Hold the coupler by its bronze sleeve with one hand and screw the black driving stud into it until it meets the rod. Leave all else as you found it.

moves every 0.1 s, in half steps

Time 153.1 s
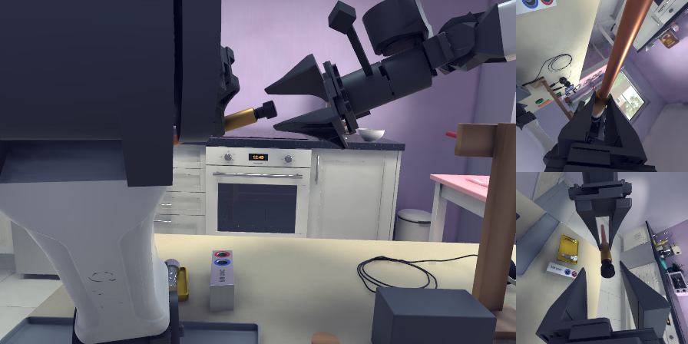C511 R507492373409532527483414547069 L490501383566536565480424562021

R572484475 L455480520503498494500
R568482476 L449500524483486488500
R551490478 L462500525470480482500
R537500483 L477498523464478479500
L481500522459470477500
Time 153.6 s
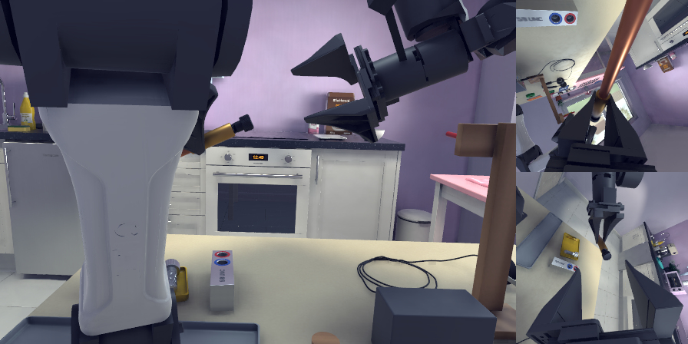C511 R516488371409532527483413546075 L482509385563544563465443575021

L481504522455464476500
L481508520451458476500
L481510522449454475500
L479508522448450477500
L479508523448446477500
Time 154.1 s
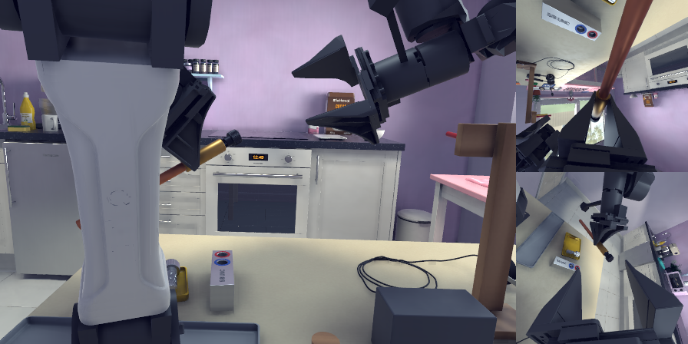C511 R516489370409533526482413546075 L479517387557558558442479578021

L483508522448444479500
L485508522448440479500
L487508523450438479500
L489506523450434481500
L489506523452432482500
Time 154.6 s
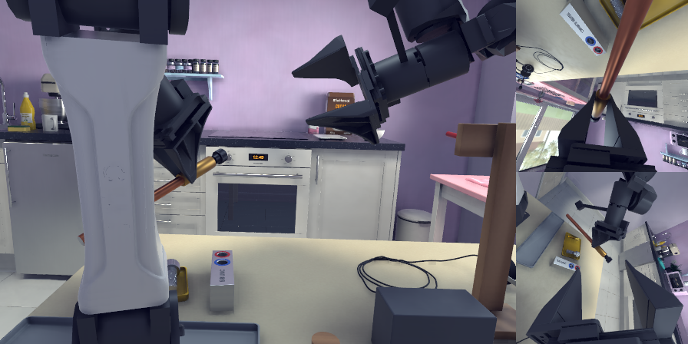C511 R516489370409533526482413546075 L477524389547572551419511558021

L491506525452428484500
L493508525454426484500
L495510526455424486500
L497510526457422488500
L499510524459420491500
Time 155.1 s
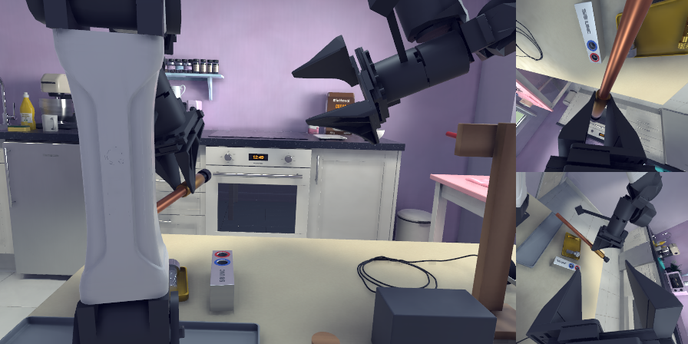C511 R516489370409533526482413546075 L476530391534584543406529519021

L499508524461418493500
L497508524462416495500
L497508524464414497500
L497510526468414500500
L497512526469412502500
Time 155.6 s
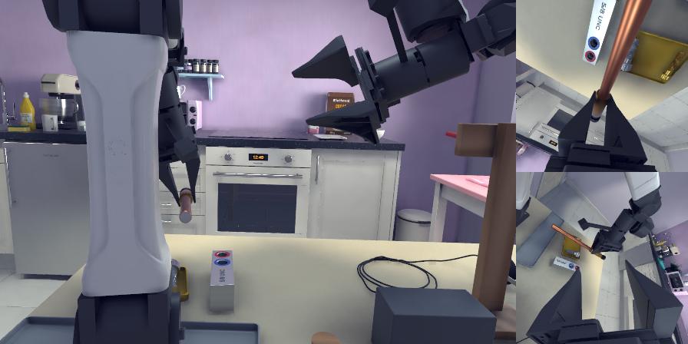C511 R516489370409533526482413546075 L476536393519593533408528472021

L496512528473412503500
L494514531475410505500
L491514535479408509500
L489514539482408512500
L489514541486408514500
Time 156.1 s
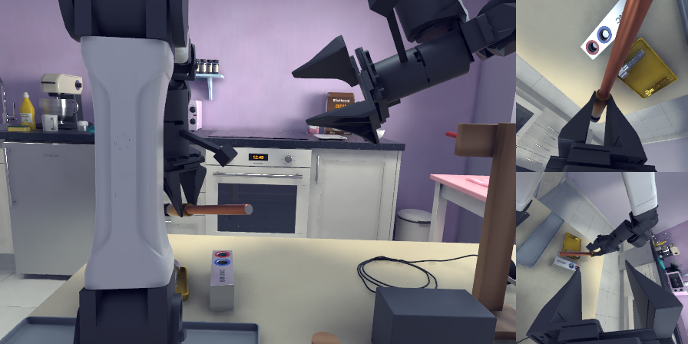C511 R516489370409533526482413546075 L475542397501598522430517431021

L484516542490408517500
L482516544493408519500
L478516548499408524500
L473516551503408527500
L471516555508410529500
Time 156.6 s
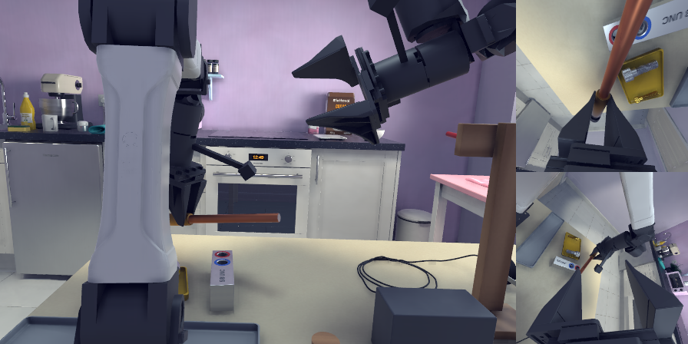C511 R516489370409533526482413546075 L473549402482598511468505405021

L467520556512412530500
L468544548514424530500
L471566537513438526500
L476574527512456520500
L484576518510470513500
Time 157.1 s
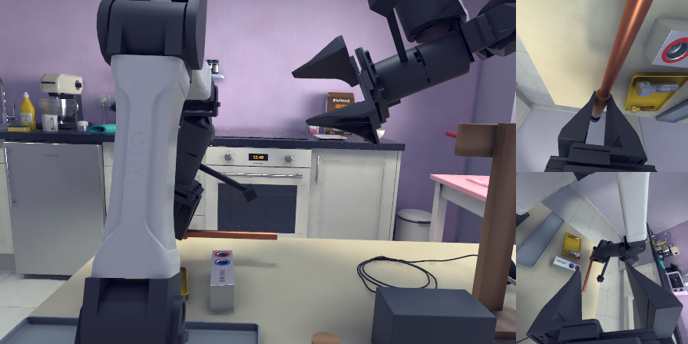C511 R516489370409533526482413546075 L469559407467594504503505400021

L488562513
L492542515
L493524521
L495514522
L496510518
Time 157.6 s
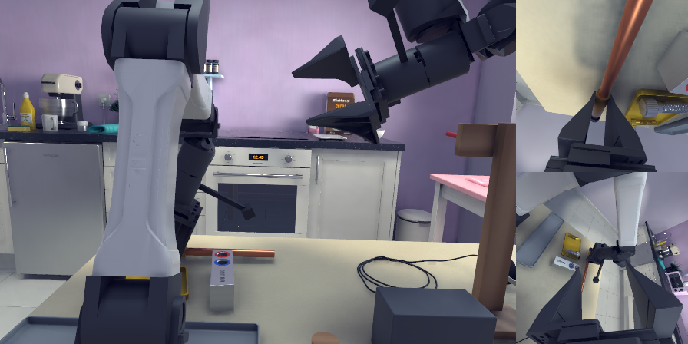C511 R516489370409533526482413546075 L469566408466594504508507401021

hold
hold
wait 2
L495504509505498505500
L495508511
L495514507503498504500
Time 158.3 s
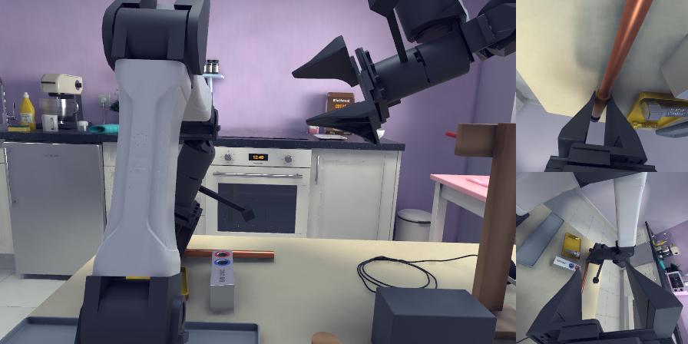C511 R516489370409533526482413546075 L469567408465594505508508401021

L496518501499498504510
L497520496498498504508
L497522492496498503519
L497524490
hold
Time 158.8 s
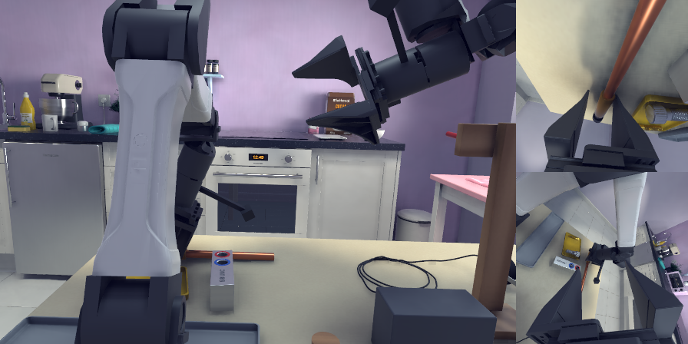C511 R516489370409533526482413546075 L468567410465593507508511401042

hold
L499516480
L498472484494500503500
L497424490498500502511
L499392490500498502500
L499366496504498502522
L498358500
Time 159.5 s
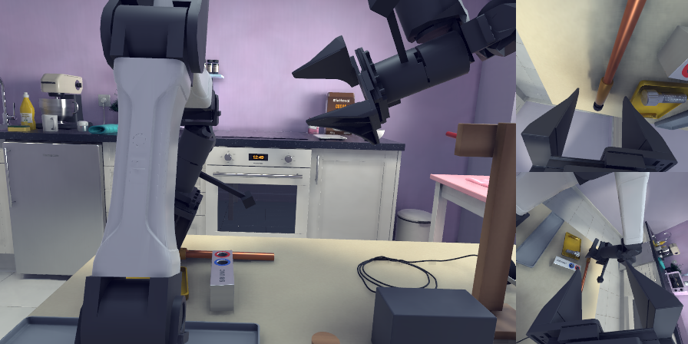C511 R516489370409533526482413546075 L468557410465594506508509401075

L499368490
L500404482
hold
hold
L500478486
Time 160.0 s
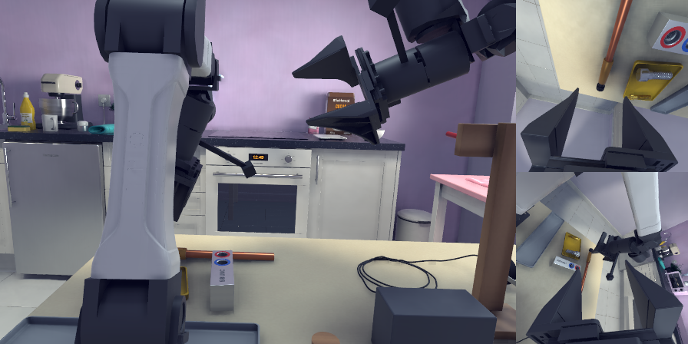C511 R516489370409533526482413546075 L468546408465594506508509401075

hold
hold
hold
hold
hold
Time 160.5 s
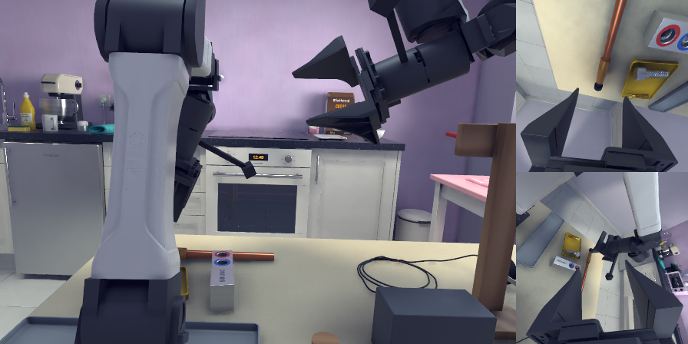C511 R516489370409533526482413546075 L468546407465594504508508401075

hold
hold
hold
hold
hold
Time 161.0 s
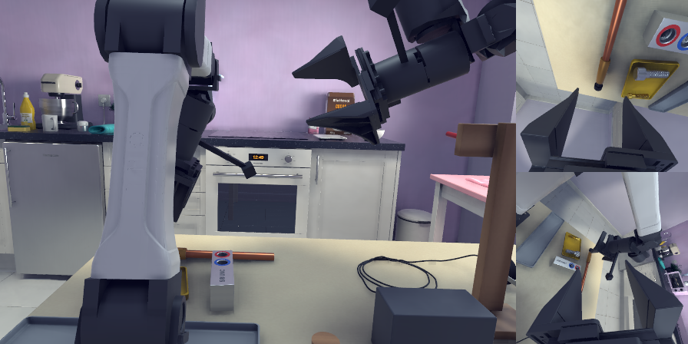C511 R516489370409533526482413546075 L468546407465594504508508401075

done
